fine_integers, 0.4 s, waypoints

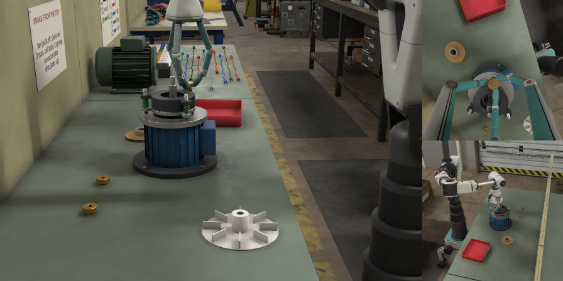R 472 -222 181, 1 0 -100, -60 80 -1, 22, tips 0 -16 198, 21 2 200, -8 13 198. Base. Camera 429 1027 466, -1 -95 -32, -100 1 -1
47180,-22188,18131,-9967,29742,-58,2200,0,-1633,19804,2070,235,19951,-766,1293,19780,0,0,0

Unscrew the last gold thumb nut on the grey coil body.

46870,-22432,18119,-10682,29528,40,637,0,34,19227,-882,-696,18906,653,-296,19010,-16,1,-2
